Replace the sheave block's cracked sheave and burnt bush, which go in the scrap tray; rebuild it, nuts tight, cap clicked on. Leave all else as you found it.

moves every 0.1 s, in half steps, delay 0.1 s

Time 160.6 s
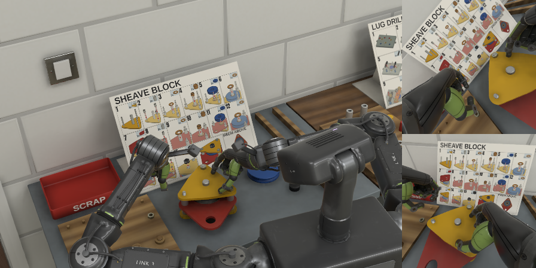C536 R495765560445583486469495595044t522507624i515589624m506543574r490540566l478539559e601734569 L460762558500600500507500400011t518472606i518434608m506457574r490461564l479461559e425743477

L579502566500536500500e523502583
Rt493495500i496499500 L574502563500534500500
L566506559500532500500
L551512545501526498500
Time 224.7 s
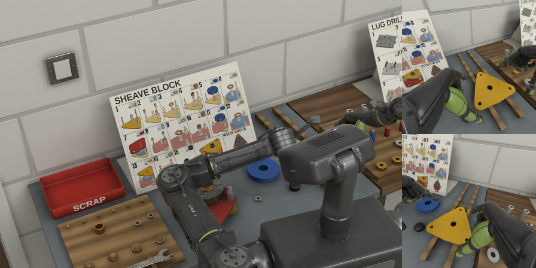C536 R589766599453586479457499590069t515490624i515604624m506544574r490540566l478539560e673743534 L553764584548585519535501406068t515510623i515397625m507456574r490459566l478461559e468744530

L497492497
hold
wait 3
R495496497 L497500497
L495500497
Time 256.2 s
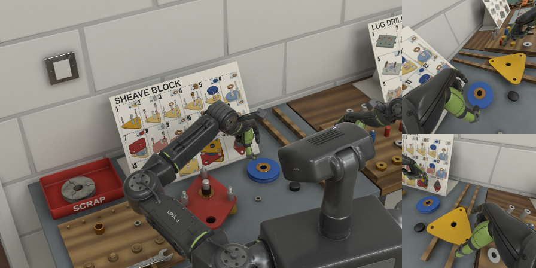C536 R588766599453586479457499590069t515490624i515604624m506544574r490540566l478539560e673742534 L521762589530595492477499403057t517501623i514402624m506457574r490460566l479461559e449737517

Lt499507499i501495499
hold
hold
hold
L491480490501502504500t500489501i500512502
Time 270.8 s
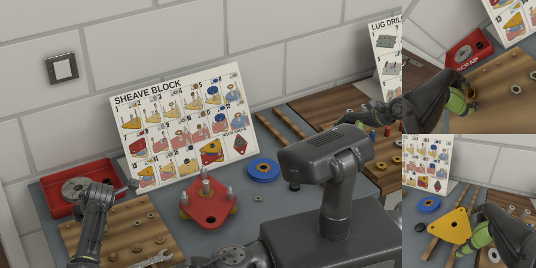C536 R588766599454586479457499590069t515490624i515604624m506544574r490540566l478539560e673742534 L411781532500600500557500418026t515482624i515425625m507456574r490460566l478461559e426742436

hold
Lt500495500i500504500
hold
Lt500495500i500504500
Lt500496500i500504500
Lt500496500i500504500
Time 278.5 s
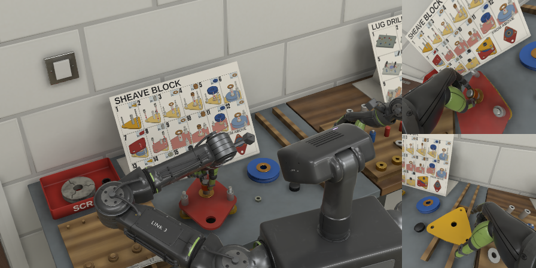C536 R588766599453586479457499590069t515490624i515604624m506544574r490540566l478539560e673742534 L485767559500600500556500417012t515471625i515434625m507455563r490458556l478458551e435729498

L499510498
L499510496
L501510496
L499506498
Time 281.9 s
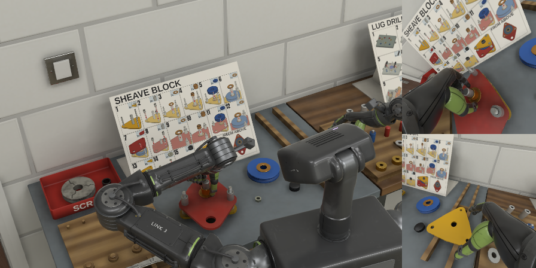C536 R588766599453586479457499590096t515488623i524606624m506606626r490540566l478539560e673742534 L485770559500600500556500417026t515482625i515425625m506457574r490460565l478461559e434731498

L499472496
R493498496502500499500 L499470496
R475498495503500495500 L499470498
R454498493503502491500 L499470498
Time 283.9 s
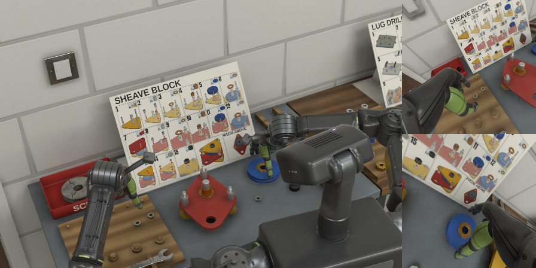C536 R528778594500600499468501595096t515488623i524606624m506606626r490540566l478539560e614731568 L440752529528595511537500407026t515482625i515425625m506457574r490460566l478461559e426742435

hold
R501498498
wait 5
R504498501 L504498499
R506498500 L506498500
hold
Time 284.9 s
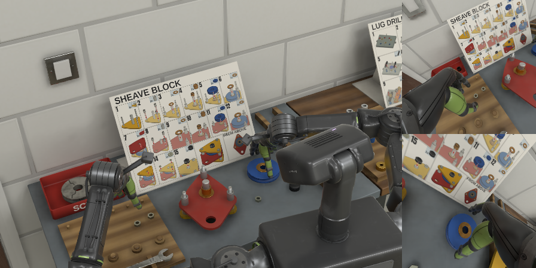C536 R528778594500600499468501595096t515488623i524606624m506606626r490540566l478539560e614731568 L440752529529595512537500407026t515482625i515425625m506457574r490460566l478461559e426743435

L504496499
hold
hold
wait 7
R505514496
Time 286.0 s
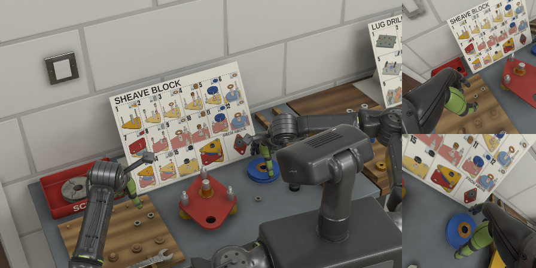C536 R529778594500600499468501595096t515488623i524606624m506606626r490540566l478539560e614731568 L440752529529595512537500407026t515482625i515425625m506457574r490460566l478461559e426743435

R506528494502500499500
R505530496
R504520499
R504510499
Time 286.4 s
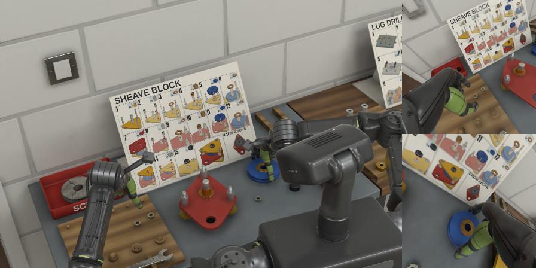C536 R529783593500600500468500595096t515488623i524606624m506606625r490540566l478539560e615733568 L440752529529595512537500407026t515482625i515425625m506457574r490460566l478461559e426743435

hold
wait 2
Rt500513502i500495502m500492500
Rt500516502m500488500
Rt500514501m500489500
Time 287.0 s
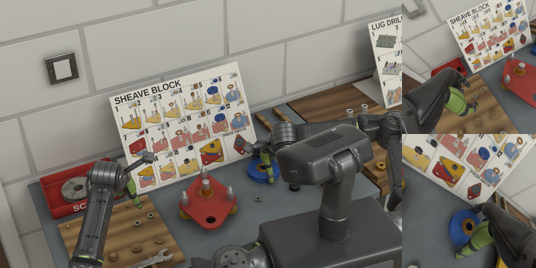C536 R529784593500600500468500595096t515490624i524606624m506604626r490540566l478539560e615734568 L440752529529595512537500407026t515482625i515425625m506457574r490460566l478461559e426743435

Rt500504501i499494502m500499500
Rt500513503i499490503m500496501r500500497l501500498
R501498498t500521503i499487503m500492501
R501498498t500524503m500491501r500500497l501500497
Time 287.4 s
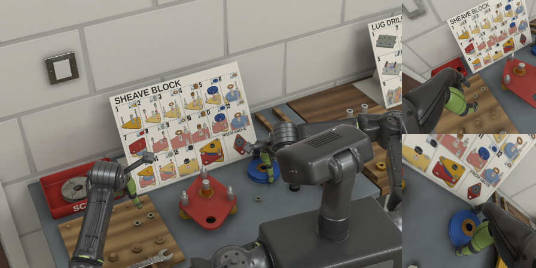C536 R529784593500600500468500595094t515493624i524604625m506601625r490540566l478539559e615734568 L440752529529595512537500407026t515482625i515425625m506457574r490460566l478461559e426743435

R501492498r500500497
R502482499r500500497l501500498
R502462499501498502500t501522502m500491500r500500497l501500498
R502440499501494502500r500500497l500500498
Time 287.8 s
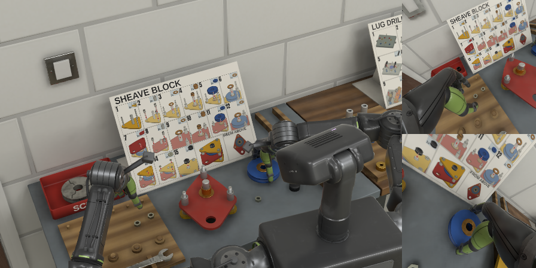C536 R529782593500600500468500595092t515495625i524603625m506601626r490540561l479540556e615732568 L440752529529595512537500407026t515482625i515425625m506457574r490460566l478461559e426743435

R501416498500490500500
R494406494500486500500r500501497l500500498
R477408480500486500500
R460424466500486500500
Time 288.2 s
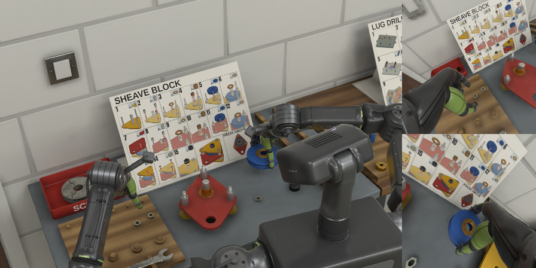C536 R529767593500600500461500592092t515495625i524603625m506601625r490540559l479540554e615726567 L440752529529595512537500407026t515482625i515425625m506457574r490460566l478461559e426743435

R441454449500486500500r499501499l500501498
R429482440500486500500
R424494435500486500500
R424496435501484502500r500501499l500501499
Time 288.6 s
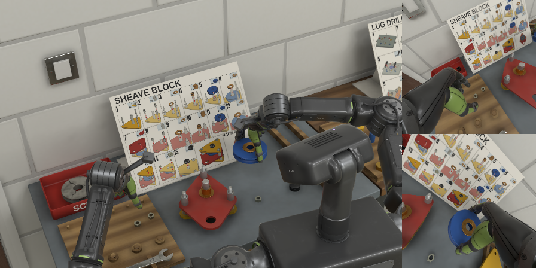C536 R517757583501600500452501588092t515495625i524603625m506601625r490541557l478540552e605720566 L440752529529595512537500407026t515482625i515425625m506457574r490460566l478461559e426743435

R424498435501484502500
R426498437501486502500
R429498438501488502500
R434498443500488500500
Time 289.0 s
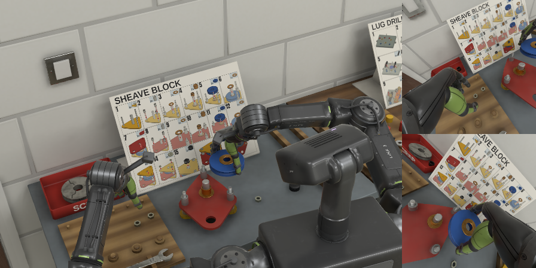C536 R497757568500600500442500581092t515495625i524603625m506601625r490542556l478541551e586718562 L440752529529595511537500407026t515482625i515425625m506457574r490460566l478461559e426742435

R449500455500490500500
R465504469501492502500e466488483
R483506484e484482488
R495504491e491486492
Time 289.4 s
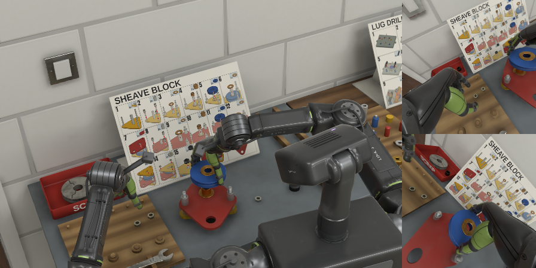C536 R487758560500600500436500577092t515495625i524603625m506601625r490542556l478541551e578716559 L440752529529595512537500407026t515482625i515425625m506457574r490460566l478461559e426742435

R501502496500498500500e494494495
hold
hold
hold
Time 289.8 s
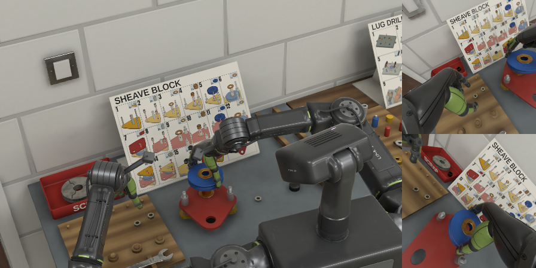C536 R486759560500600500436500576092t515495625i524603625m506601625r490542556l478541551e578715558 L440752529529595511537500407026t515482625i515425625m506457574r490460566l478461559e426742435

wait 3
R504506499
R504516499
R504522499
R502522499
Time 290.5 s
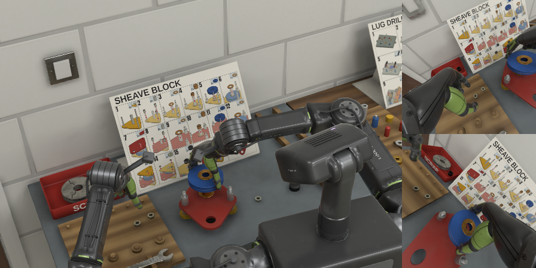C536 R486762560500600500436500576092t515495625i524603625m506601625r490542556l478541551e578717559 L440752529529595512537500407026t515482625i515425625m506457574r490460566l478461559e426742435

R502512499
hold
R503496497
hold
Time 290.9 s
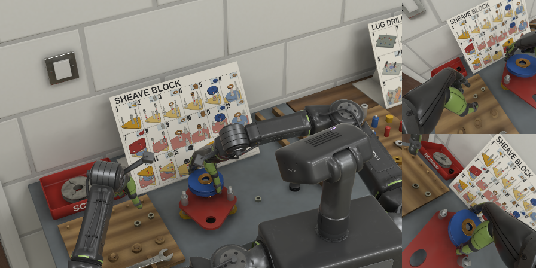C536 R486764560500600500436500576092t515495625i524603625m506601625r490542556l478541551e578718559 L440752529529595512537500407026t515482625i515425625m506457574r490460566l478461559e426742435

R504498499
R502502499
R502506499
R502508499
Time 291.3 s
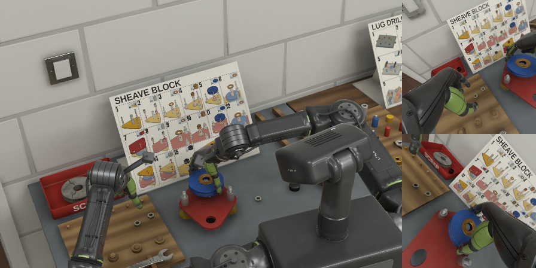C536 R486765560500600500436500576092t515495625i524603625m506601625r490542556l478541551e578718559 L440752529529595512537500407026t515482625i515425625m506457574r490460566l478461559e426742435

R504508499
R504510499
R502496499
hold
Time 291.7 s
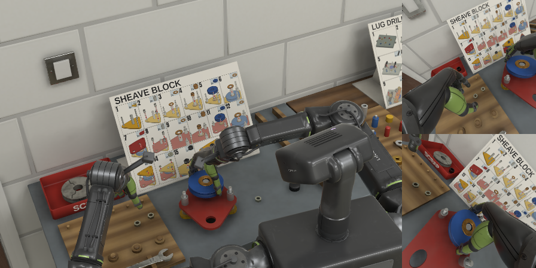C536 R486766560500600500436500576092t515495625i524604625m506601625r490542556l478541551e578718559 L440752529529595512537500407026t515482625i515425625m506457574r490460566l478461559e426742435

hold
hold
hold
hold
R502498499
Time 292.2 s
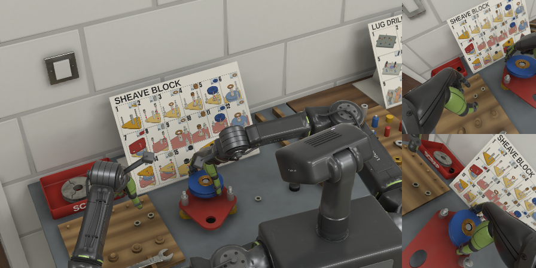C536 R486766560500600500436500576092t515495625i524603625m506601625r490542556l478541551e578718559 L440752529529595512537500407026t515482625i515425625m506457574r490460566l478461559e426742435

R499498498
hold
R503500495
R505500494
R507500496
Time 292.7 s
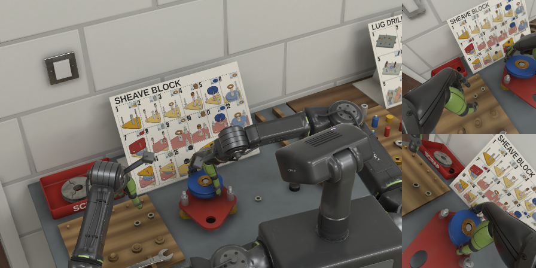C536 R486766560500600500436500576092t515495625i524603625m506601625r490542556l478541551e577718559 L440752529529595512537500407026t515482625i515425625m506457574r490460566l478461559e426742435

R508498500
R509498501
R505496503
R504496505500502500500
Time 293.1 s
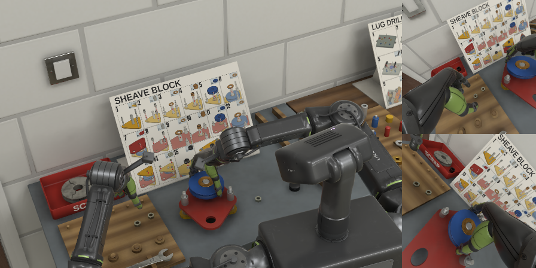C536 R487767559500600500435500576092t516495625i524604625m506601625r490542556l478541551e578718560 L440752529529595512537500407026t515482625i515425625m506457574r490460566l478461559e426742435

R501496504
R499496502
R498496501t498521502i500490503m500490501r500501500
R498496501
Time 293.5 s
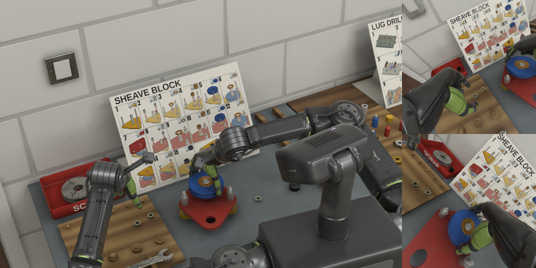C536 R486767560500600500436500577092t516495625i524603625m506601625r490542556l478541551e578719559 L440752529529595512537500407026t515482625i515425625m506457574r490460566l478461559e426742435

R500496500
R504498499
hold
hold
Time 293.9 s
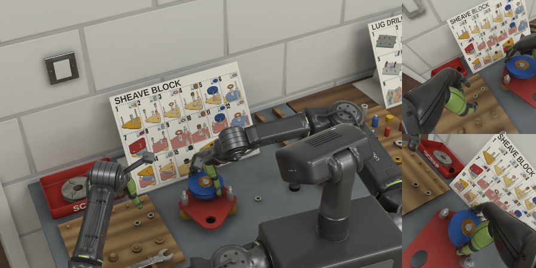C536 R486767560500600500436500577093t515494624i525604625m506600626r490543556l478541551e577719559 L440752529529595512537500407026t515482625i515425625m506457574r490460566l478461559e426742435

R504496499
hold
Rt501522502i498490502m500491500
R504502499
